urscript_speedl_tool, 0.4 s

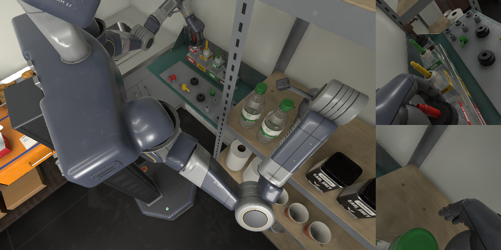R 314 514 310, 0 100 0, 58 0 81, 96, tips 15 -12 123, 21 106 124, 4 106 125, -13 107 122, -28 104 102. L -6 702 932, 0 100 0, -71 0 70, 40, tips 15 -18 125, 25 -74 126, 6 -73 126, -10 -42 56, -22 -42 51. Base. Camera 1744, -6 87 49, 100 7 0

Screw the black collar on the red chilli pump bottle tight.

speedl(in_tool([0.000, 0.000, 0.000, 0.00, 0.00, 0.00]), a=5) # right
rq_move(0) # right
set_thumb([0.000, 0.000, 0.000]) # right
set_index([0.000, 0.000, 0.000]) # right
set_middle([0.000, 0.000, 0.000]) # right
set_ring([0.000, 0.000, 0.000]) # right
set_little([0.000, 0.000, 0.000]) # right
speedl(in_tool([0.001, 0.000, 0.001, -0.01, 0.02, -1.63]), a=5) # left
rq_move(126) # left
set_thumb([-0.001, 0.015, 0.001]) # left
set_index([0.001, -0.015, 0.000]) # left
set_middle([0.000, -0.012, 0.001]) # left
set_ring([0.000, 0.003, 0.001]) # left
set_little([0.000, 0.000, 0.000]) # left
set_base([0.000, 0.000, 0.000])
